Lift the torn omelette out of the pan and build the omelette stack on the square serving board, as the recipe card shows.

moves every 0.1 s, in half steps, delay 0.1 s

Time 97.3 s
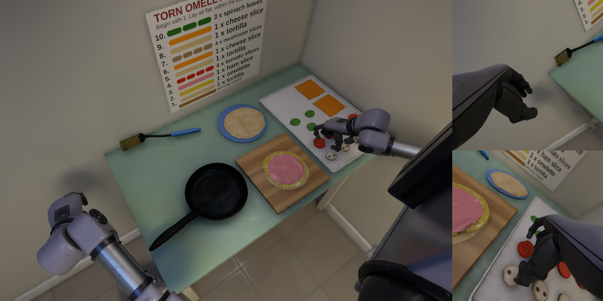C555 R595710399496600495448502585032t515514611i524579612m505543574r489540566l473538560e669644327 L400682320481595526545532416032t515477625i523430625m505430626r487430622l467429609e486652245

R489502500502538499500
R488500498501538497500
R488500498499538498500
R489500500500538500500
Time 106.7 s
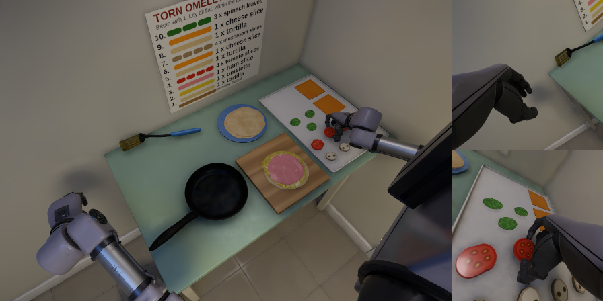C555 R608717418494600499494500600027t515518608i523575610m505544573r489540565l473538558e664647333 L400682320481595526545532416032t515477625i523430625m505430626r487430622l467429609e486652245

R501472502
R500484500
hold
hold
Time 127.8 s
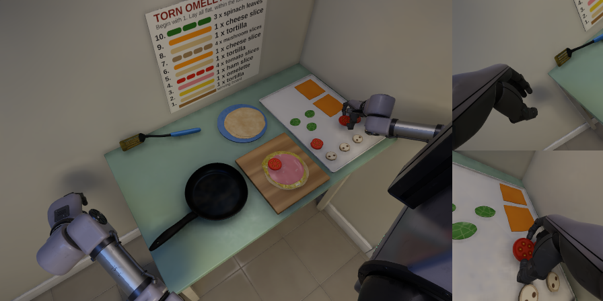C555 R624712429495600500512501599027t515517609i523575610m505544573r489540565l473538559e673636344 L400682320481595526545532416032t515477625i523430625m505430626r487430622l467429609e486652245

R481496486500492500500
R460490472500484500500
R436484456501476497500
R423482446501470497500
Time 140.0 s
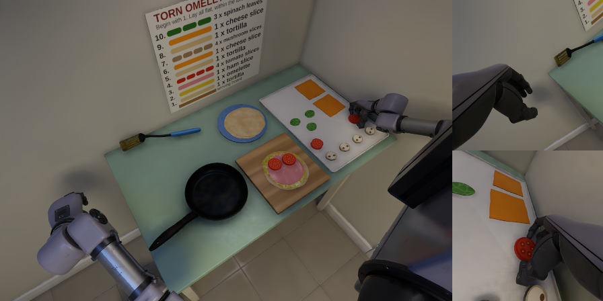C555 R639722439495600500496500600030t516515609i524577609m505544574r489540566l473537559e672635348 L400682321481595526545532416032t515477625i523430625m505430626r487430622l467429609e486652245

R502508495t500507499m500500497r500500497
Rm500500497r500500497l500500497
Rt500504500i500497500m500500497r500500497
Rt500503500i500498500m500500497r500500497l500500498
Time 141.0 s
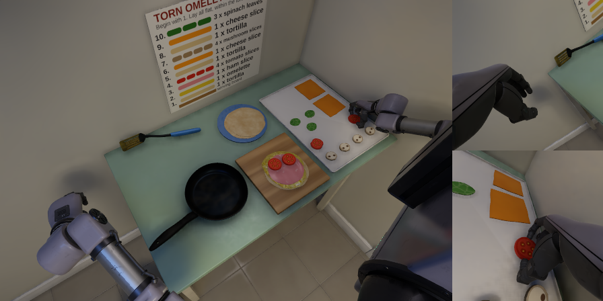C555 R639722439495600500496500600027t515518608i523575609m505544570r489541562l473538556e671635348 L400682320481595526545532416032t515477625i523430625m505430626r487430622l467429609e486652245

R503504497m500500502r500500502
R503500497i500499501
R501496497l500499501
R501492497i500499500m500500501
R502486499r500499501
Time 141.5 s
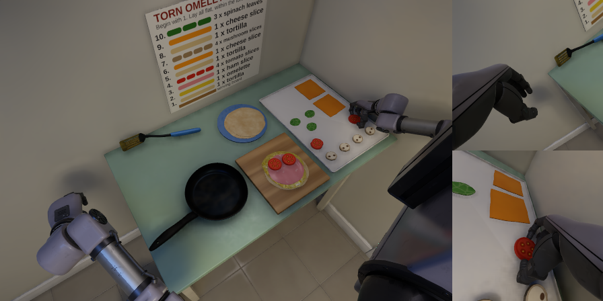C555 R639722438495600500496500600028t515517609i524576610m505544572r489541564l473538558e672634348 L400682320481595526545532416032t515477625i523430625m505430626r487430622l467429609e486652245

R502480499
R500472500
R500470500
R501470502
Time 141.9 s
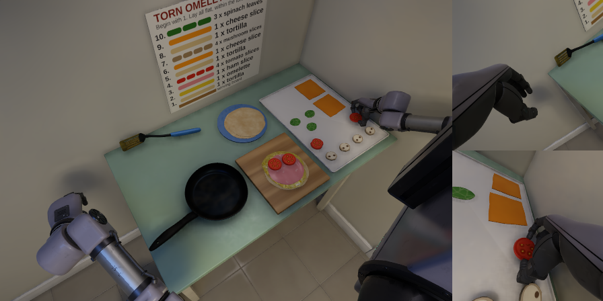C555 R640717438495600500496500600028t515517609i524576610m505544573r489540565l473537558e676628350 L400682320481595526545532416032t515477625i523430625m505430626r487430622l467429609e486652245

R500474500l500500501
R500484500
hold
Rt500499500i500501500m500500502r500500501l500500501
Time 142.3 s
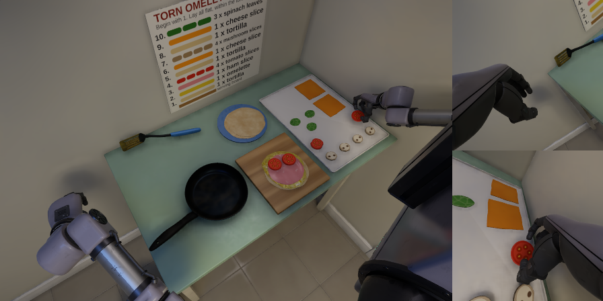C555 R640713438495600500496500600026t515518609i523575610m505544573r489540565l473537559e679623352 L400682320482595526545532416032t515477625i523430625m505430626r487430622l467429609e486652245

Rt500498500i500502500
Rm500500501
hold
hold
R493494479t500498500i500501500
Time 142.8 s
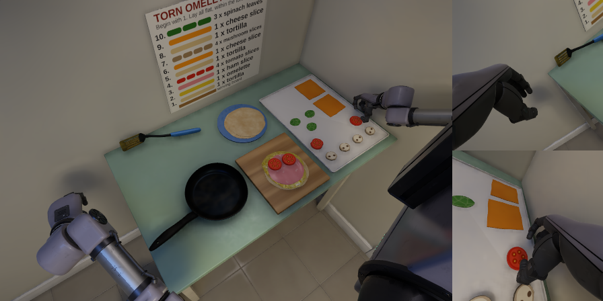C555 R640713438495600500496500600028t515517609i524576610m505544574r489540566l473537560e679623353 L400682320481595526545532416032t515477625i523430625m505430626r487430622l467429609e486652245

R486490458t500497502i500503502
R487492453498500501500
R488492462t500499501
R492494477
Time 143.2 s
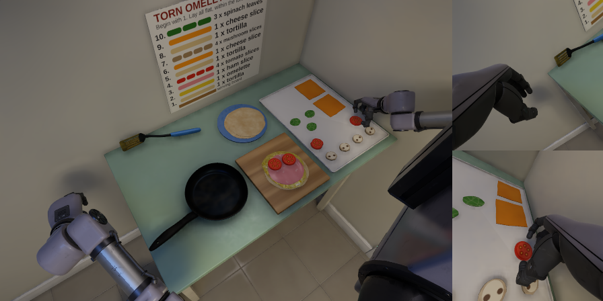C555 R637711430495600499497501600032t515514610i524579611m505544574r489540566l473537560e682618352 L400682320482595526545532416032t515477625i523430625m505430626r487430622l467429609e486652245

R495498489
R498500496
hold
hold
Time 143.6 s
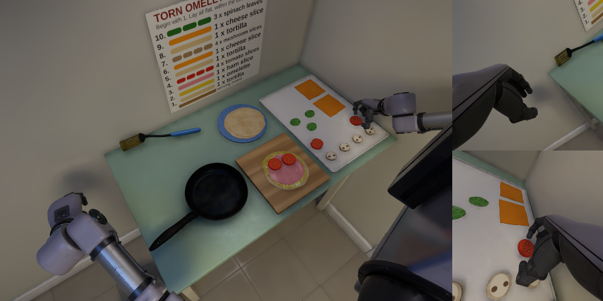C555 R636710428495600499496501600032t515514610i524579612m505544574r489540566l473537560e683615352 L400682320481595526545532416032t515477625i523430625m505430626r487430622l467429609e486652245

hold
R509514516499500498500
R517530530
R517540534
R513542531
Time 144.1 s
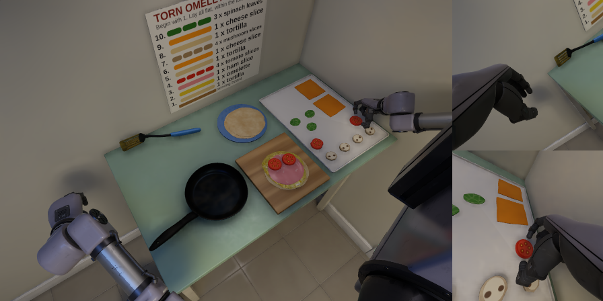C555 R639714432495600498496502600032t515514610i524579612m505544574r489540566l473537560e679624349 L400682320481595526545532416032t515477625i523430625m505430626r487430622l467429609e486652245

R509538522500500500500
R502528510
R500520504
R498514501
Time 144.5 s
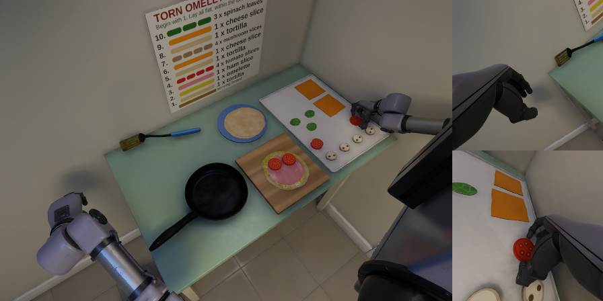C555 R640721436495600498496502600032t515514610i524579612m505544574r489540566l473537560e674632348 L400682320481595526545532416032t515477625i523430625m505430626r487430622l467429609e486652245

R499510498
hold
Ri500502502
Rt500500501
Rt500502499i500499500
Rt500504500i500498500l500500499
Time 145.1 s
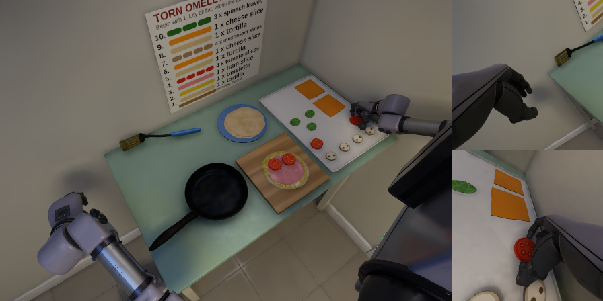C555 R640722437495600499496501600032t515514610i524577610m505544574r489540566l473537560e673633347 L400682321482595526545532416032t515477625i523430625m505430626r487430622l467429609e486652245

Rt501507499i500495499m500500497r500500498l500500498
Rt501509498i500492498r500500497l500500497
Rt501507498i500494498m500500497r500500497
R503506497t500506499i499494499m500500497r500500497l500500498
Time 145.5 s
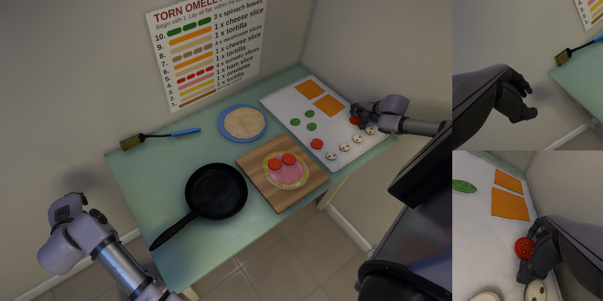C555 R640722436495600499496501600026t516518608i523575609m505544572r489540564l473537557e673634347 L400682320481595526545532416032t515477625i523430625m505430626r487430622l467429609e486652245

Rt500503500i500496500m500500497r500500497l500500498
Ri500498500m500500497r500500497l500500498
Rt500502500i500498501r500501498l500501498
Rr500501500l500501500
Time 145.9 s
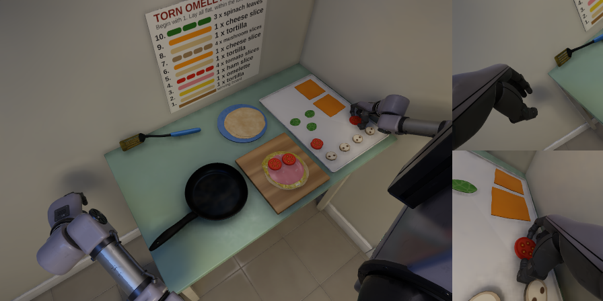C555 R640722437495600498496501600026t515518608i523574609m505544568r489540559l473538554e673634347 L400682320481595526545532416032t515477625i523430625m505430626r487430622l467429609e486652245

Rt500501500i500499501m500500501r500501502
Rm500500503r500500503l500500502
R503502497m500500503l500500502
R501498497m500500503r500499502l500500502
R501494497
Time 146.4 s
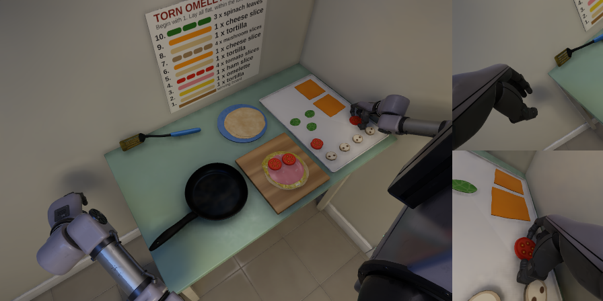C555 R640722436495600499496501600027t515517608i523575609m505544570r489541562l473538556e673634347 L400682320481595526545532416032t515477625i523430625m505430626r487430622l467429609e486652245

R501490497m500500502r500500502l500500501
R502486499l500499501
R500480500
R498472501t500499500i500501500m500500502r500500502l500500502
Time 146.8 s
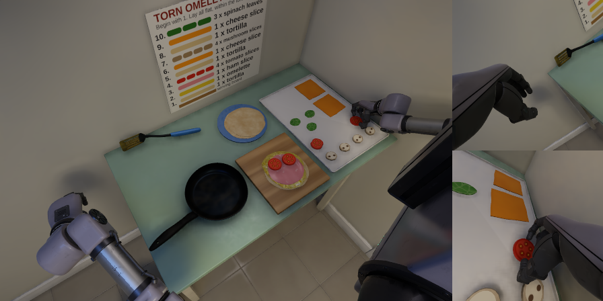C555 R640720436495600498496502600025t515518608i523574610m505544573r489540564l473538558e675631348 L400682320481595526545532416032t515477625i523430625m505430626r487430622l467429609e486652245

R500468500t500497500i500503500
R501474502l500500501
Rt500499500
R500498500
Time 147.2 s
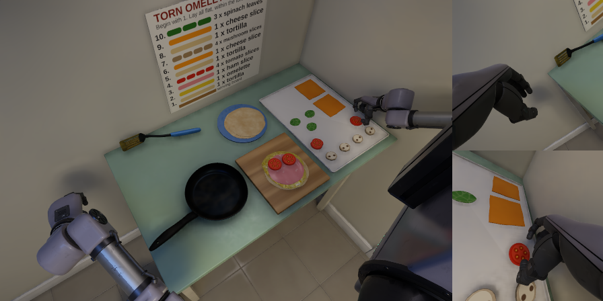C555 R640714436495600498496501600029t515516608i524576610m505543574r489540566l473538559e679623351 L400682320481595526545532416032t515477625i523430625m505430626r487430622l467429609e486652245

hold
hold
R492490482500502500500t500497503i500503503
R485482465502504499500t500495505i500505505
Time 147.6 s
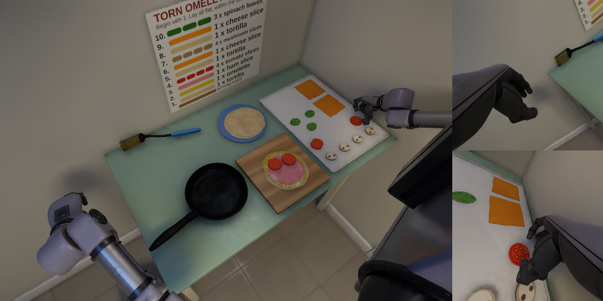C555 R640713435495600498497501600030t515516609i524577611m505543574r489540566l473538559e680622351 L400682320481595526545532416032t515477625i523430625m505430626r487430622l467429609e486652245

R484482461502504499500
R484486468501504502500
R490490481
R496496491
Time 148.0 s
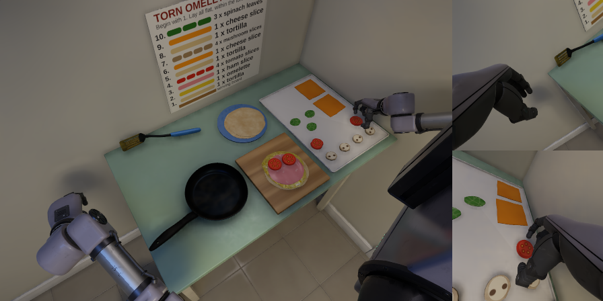C555 R637710429495600500500500600036t515511613i524582615m505543574r489540566l473538559e682617351 L400682320481595526545532416032t515477625i523430625m505430626r487430622l467429609e486652245

hold
hold
hold
R509514516
R516528528
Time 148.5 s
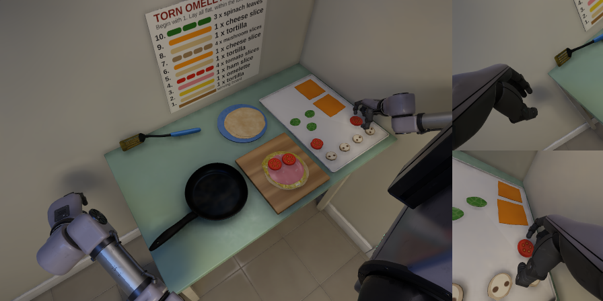C555 R636710428495600499500500600036t515511613i524582615m505543574r489540566l473538559e683616352 L400682320481595526545532416032t515477625i523430625m505430626r487430622l467429609e486652245

R518538532
R515542531
R509536520
R502528510
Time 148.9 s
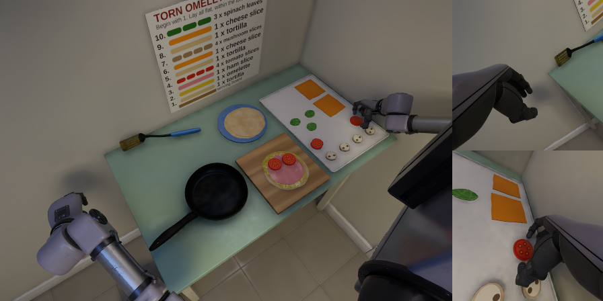C555 R640718434494600499499501600036t515511613i524582615m505543574r489540566l473538559e677628348 L400682320481595526545532416032t515477625i523430625m505430626r487430622l467429609e486652245

R502520504
R500514500
Rt500500501
R500512496
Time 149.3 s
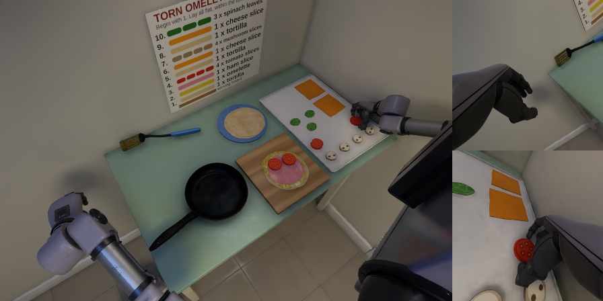C555 R640721436495600499499500600035t515511613i524580614m505543574r489540566l473538559e674633347 L400682321481595526545532416032t515477625i523430625m505430626r487430622l467429609e486652245

Ri500502502
hold
Rt500503498i500499498
R500514496t500505500i500498500
Rt501514498i499488497m500500497r500500498l500500498
Rt501520496i498481494r500500497
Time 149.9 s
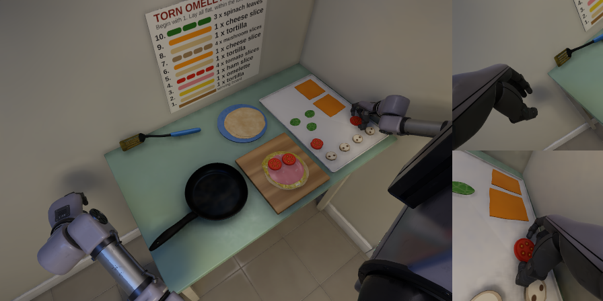C555 R640721436495600500499500600033t515513611i524579612m505543574r489540566l473538559e673633347 L400682321481595526545532416032t515477625i523430625m505430626r487430622l467429609e486652245

Rm500500497r500500497l500500497
Rt501515494i499487493m500500497r500500497
Rt501511496i499490496m500500497r500500497l500500498
R501506497t501506498i500495498m500500497r500500497l500500498
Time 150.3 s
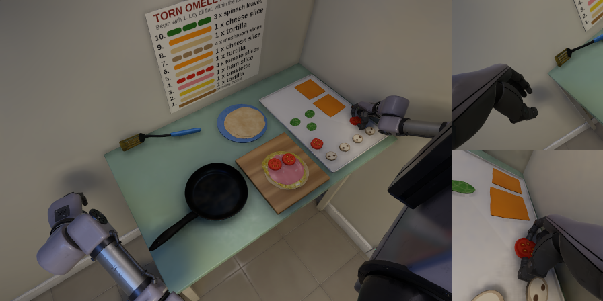C555 R640722436495600499499501600019t515523608i523570609m505544570r489540562l473538556e673634347 L400682320481595526545532416032t515477625i523430625m505430626r487430622l467429609e486652245

Rt501500500i500500501m500500497r500500497l500500498
Rt501500501i500501501r500501498l500501498
Rm500500501r500501501l500501501
Rm500500504r500500504l500500503
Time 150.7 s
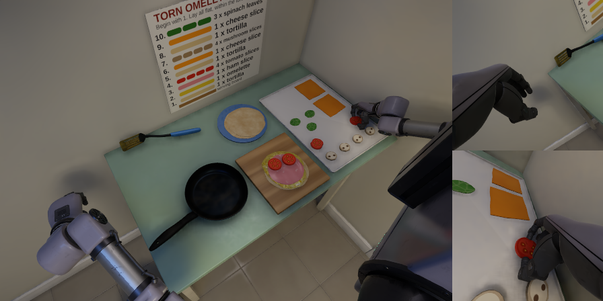C555 R640722436495600500499500600022t515521608i523573609m505544567r488541559l473538554e673634347 L400682320481595526545532416032t515477625i523430625m505430626r487430622l467429609e486652245

Rm500500505r500499504
hold
R501502497m500500502r500500502l500500502
R501500497
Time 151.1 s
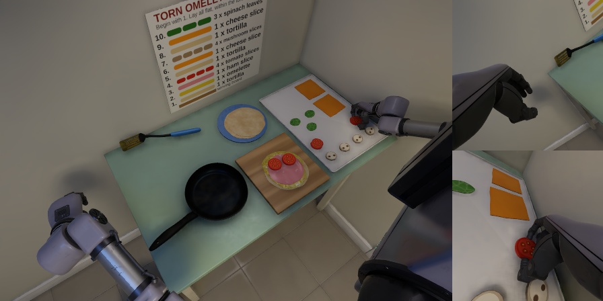C555 R640722436495600500499500600024t515519608i523573609m505544572r489540563l473538557e673634347 L400682320481595526545532416032t515477625i523430625m505430626r487430622l467429609e486652245

R501496497m500500501r500500502
R501490497
R502484499
R500480500
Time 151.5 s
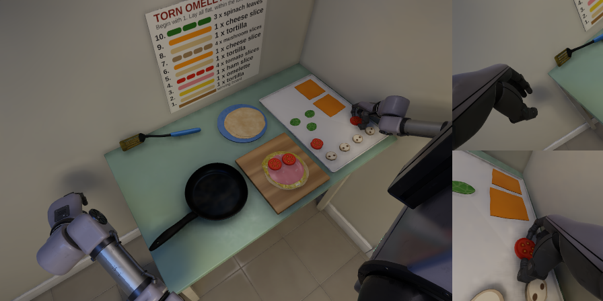C555 R640721435495600499500501600024t515519609i523574610m505543573r489540565l473538558e675631347 L400682320481595526545532416032t515477625i523430625m505430626r487430622l467429609e486652245

R500474500
R500470500t500496500i500504500m500500502r500500501l500500501
R501470502t500494500i500505500
R500480500m500500501
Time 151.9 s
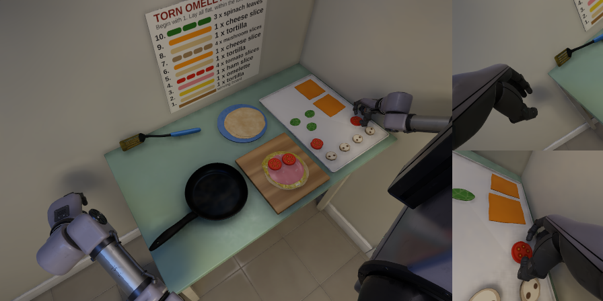C555 R640716436495600500500500600022t515521609i523572610m505543573r489540565l473538559e678626349 L400682320481595526545532416032t515477625i523430625m505430626r487430622l467429609e486652245

Ri500502500
hold
hold
R493492483500502500500t500501500i500499500
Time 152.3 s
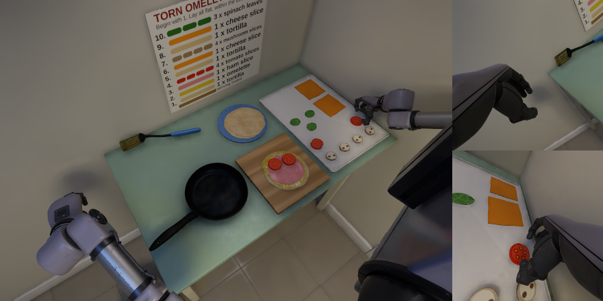C555 R640713435495600499500501600029t515516609i524577610m505543574r489540566l473538559e679622351 L400682320481595526545532416032t515477625i523430625m505430626r487430622l467429609e486652245

R483486466500504500500t500498502i500502502
R483486464500504500500
R485490469500504500500t500498501
R491494480
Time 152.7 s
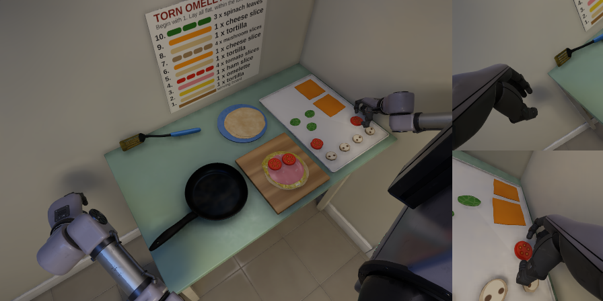C555 R637711429495600500502500600032t515514610i524578612m505543574r489540566l473538559e682617351 L400682320481595526545532416032t515477625i523430625m505430626r487430622l467429609e486652245

R496496491
hold
hold
hold
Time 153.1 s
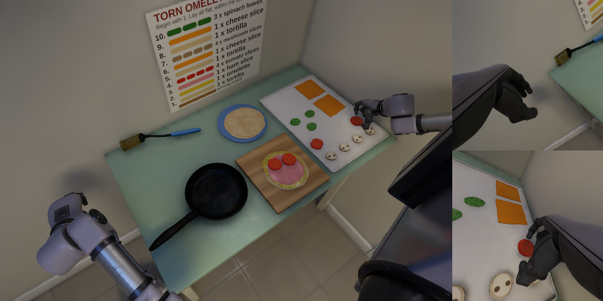C555 R636710428495600500503500600032t515514610i524579612m505543574r489540566l473538559e683616351 L400682320481595526545532416032t515477625i523430625m505430626r487430622l467429609e486652245

R510516513500502500500
R519530529
R519540533
R519542533500500500500
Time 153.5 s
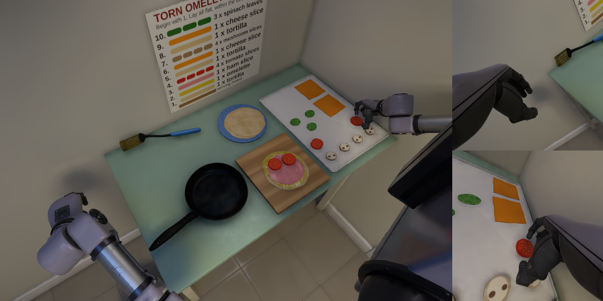C555 R639713430495600500504501600032t515514610i524579612m505543574r489540566l473538559e681622349 L400682320481595526545532416032t515477625i523430625m505430626r487430622l467429609e486652245

R511538521
R504528509
R499520503
R501514502
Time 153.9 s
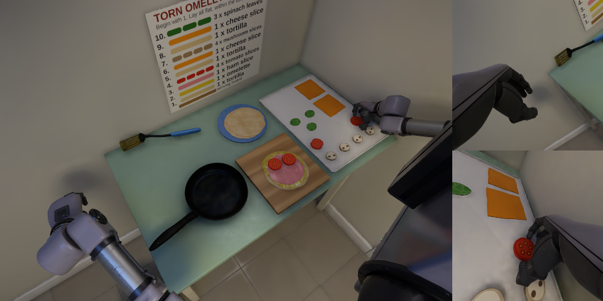C555 R641721435494600499504501600032t515514610i524579612m505543574r489540566l473538559e674632347 L400682320481595526545532416032t515477625i523430625m505430626r487430622l467429609e486652245

R499510498
Ri500502501
Ri500503501
Rt500500501i500503502
R501510497t500502499i500500499
R501510497498500501500t500504500i500498500m500500499r500500499
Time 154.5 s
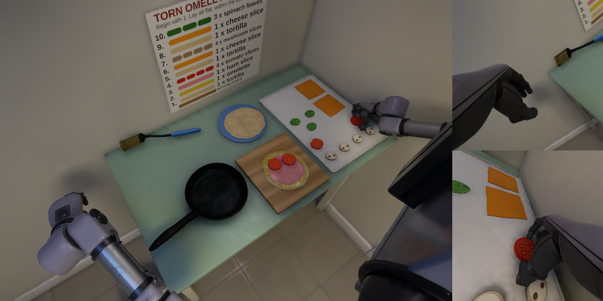C555 R641722436495600500504500600031t515514609i524577610m505543574r489540566l473538559e673634346 L400682321482595526545532416032t515477625i523430625m505430626r487430622l467429609e486652245

Rt501507499i500495499m500500497r500500497l500500498
Rt501507499i500493499
Ri499495499m500500497r500500497l500500497
Rm500500497r500500497
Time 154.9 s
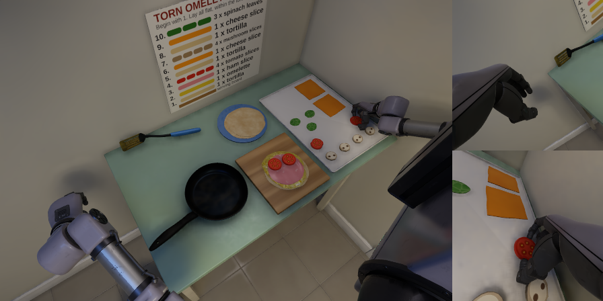C555 R641722436494600499503501600027t516517608i523575609m505544572r489540564l473538558e673634347 L400682321481595526545532416032t515477625i523430625m505430626r487430622l467429609e486652245

Rt500503500i500497500m500500497l500500498
Rt500502500i500498500m500500497r500501498l500501498
Ri500499501m500500499
Rm500500501r500500501l500500501
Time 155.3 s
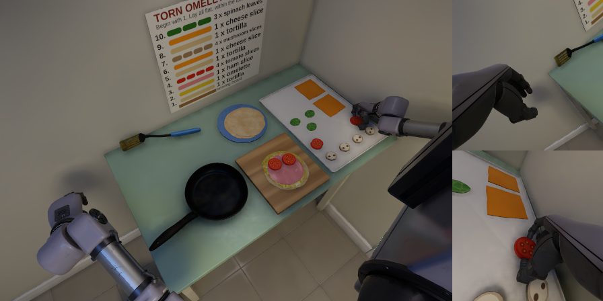C555 R641722436494600499503501600026t516518608i523574608m505544569r489541561l473538556e673634346 L400682320481595526545532416032t515477625i523430625m505430626r487430622l467429609e486652245

Rt500501501m500500502
Rm500500502r500499502l500499502
R500502496m500500502r500500502
R500500496m500500502r500500502l500500502
R501496497m500500502r500500502
R501490497i500499500
R502484499m500500501
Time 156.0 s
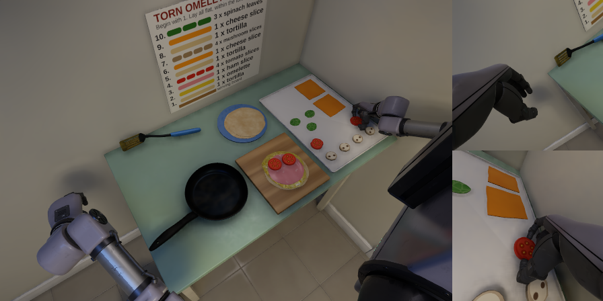C555 R641722435494600499503501600027t515517609i523575610m505543571r489541564l473538558e674633347 L400682320481595526545532416032t515477625i523430625m505430626r487430622l467429609e486652245

R500480500m500500501r500500501
R500474500
R500468500
R501468502
